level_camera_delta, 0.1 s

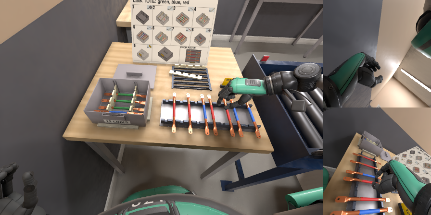R 233 400 309, -28 96 2, -89 -27 38, 5, tips 15 33 124, 15 61 126, 6 44 74, -10 40 66, -21 39 59. L -269 289 47, 33 -61 71, 89 46 -2, 21, tips 15 -29 124, 21 -64 126, 4 -65 125, -12 -65 122, -28 -67 110. Base. Head -10 49. Camera 481, 1 81 59, 100 -1 0

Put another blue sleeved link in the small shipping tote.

R545510500506481505499t500500500i500500500m500500500r500500499l500500500 L500500500t500500500l500500500
